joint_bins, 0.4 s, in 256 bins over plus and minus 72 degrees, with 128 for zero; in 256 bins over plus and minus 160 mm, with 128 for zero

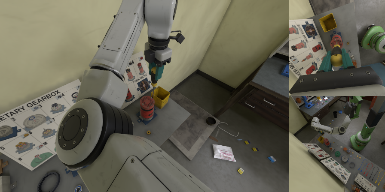R joints -50 77 66 81 -72 -111 -145, 861 104 355, 0 0 -100, -86 -50 0, 31. Torso joints 586. Base. Head -6 52. Camera 517 187 650, 61 -6 -79, -10 -99 0

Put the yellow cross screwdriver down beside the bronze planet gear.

113 136 144 156 110 138 188 70 129 128 128 128 128 128
